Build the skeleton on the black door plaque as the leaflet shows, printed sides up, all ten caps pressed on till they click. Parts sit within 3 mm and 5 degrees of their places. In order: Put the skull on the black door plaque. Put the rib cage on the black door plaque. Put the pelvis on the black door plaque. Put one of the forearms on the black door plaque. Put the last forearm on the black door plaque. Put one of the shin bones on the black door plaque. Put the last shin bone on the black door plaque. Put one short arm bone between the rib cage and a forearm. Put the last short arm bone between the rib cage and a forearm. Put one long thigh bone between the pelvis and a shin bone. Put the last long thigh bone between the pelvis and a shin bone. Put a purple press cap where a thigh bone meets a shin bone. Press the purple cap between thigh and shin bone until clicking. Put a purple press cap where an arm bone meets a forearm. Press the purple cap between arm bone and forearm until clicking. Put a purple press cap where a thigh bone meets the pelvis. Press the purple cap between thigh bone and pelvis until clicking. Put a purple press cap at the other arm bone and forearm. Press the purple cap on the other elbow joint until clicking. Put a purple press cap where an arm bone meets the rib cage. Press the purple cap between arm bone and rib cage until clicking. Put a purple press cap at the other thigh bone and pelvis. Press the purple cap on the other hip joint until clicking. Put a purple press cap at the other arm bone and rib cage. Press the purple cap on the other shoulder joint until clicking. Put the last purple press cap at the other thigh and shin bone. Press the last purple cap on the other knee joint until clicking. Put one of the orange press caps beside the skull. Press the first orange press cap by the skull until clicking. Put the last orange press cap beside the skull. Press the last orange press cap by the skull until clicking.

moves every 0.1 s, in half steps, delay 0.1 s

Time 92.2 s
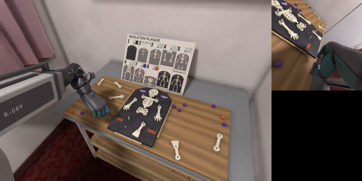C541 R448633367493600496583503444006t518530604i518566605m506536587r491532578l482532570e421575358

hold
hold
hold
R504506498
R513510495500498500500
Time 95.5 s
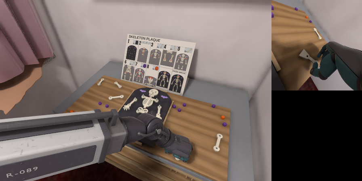C541 R530642322500600500600500495006t518530604i518566605m506536587r491532578l482532570e481583309

hold
R503510502498500499500
R505520503
R504526505
R503526502t499501500i500498500
R502520501t500505500i501495499
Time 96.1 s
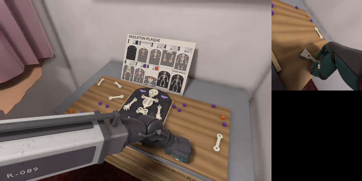C541 R531646322500600500600500495006t518530604i518565605m506536587r491532578l482532570e482588310

R502514501i501495499
Ri501495499
R500504500t500502500i501495499
hold
Rt500502500i500498500
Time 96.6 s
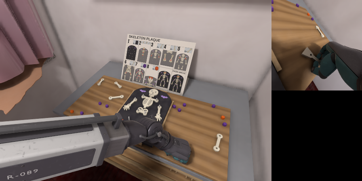C541 R531648322501600500600499495000t518535604i519559604m506536587r491532578l482532570e482589310

Rt500500499i500499499r500499499
Rt500501498i500497498m500498496r500499496l501500497
Rl502499496
Rt500503499i500496499m500498496r500499496
Rm500498496r500499496l501499496
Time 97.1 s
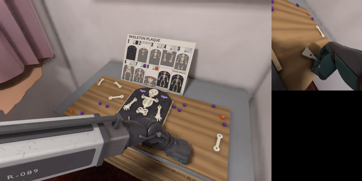C541 R531649322500600500600500495000t518535603i519558603m506535583r491531575l483531567e482589310

Rm500498496r500499496l501499496
Rm500499496r500499496l501500497
R502496501m500499496r500499496l501500498
R502488501
R502478501i501496498m500500497r500499496l500501499
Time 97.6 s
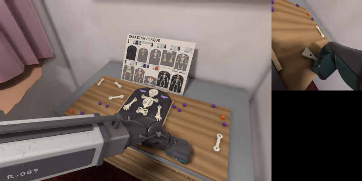C541 R531647322500600500600500495000t518536604i519558604m507532577r492529570l483530561e482588310

R502470501
R500460500500498500500
R498454503500494500500
R491458509500484500500
R484468516502472501500
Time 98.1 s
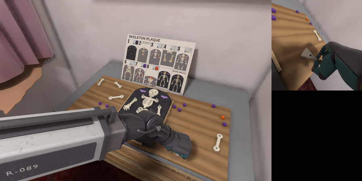C541 R529637323500600500600500501000t518536604i519558604m507533575r492529568l483531560e480579309

R479478522502458501500
R478488531500448503500
R477496535500440503500
R473500537503438502500
R469500537503436502500
